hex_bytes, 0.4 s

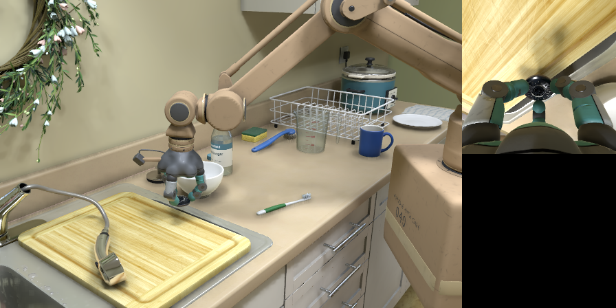R -124 482 1044, -6 100 1, 35 2 94, 38, tips 0 -28 117, 26 15 118, -26 15 118. Camera 565, 0 34 94, 100 0 0

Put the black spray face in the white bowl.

901B4262688CA44AA9D2D8007E681882681981B7CD819828
